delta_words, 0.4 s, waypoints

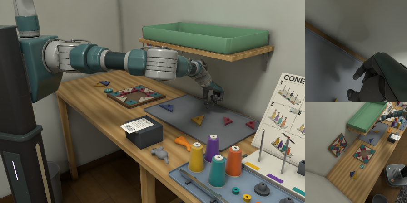R 260 495 1123, 0 100 1, 86 -1 52, 12, tips 15 28 124, 15 66 126, 7 43 74, -10 40 66, -22 39 59. Base. Camera 558, -1 39 92, 100 3 0

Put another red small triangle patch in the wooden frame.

R right 68 down 4 near 70 cw 13t500500500i500500500m500500500r500500500l501500499 B500500500
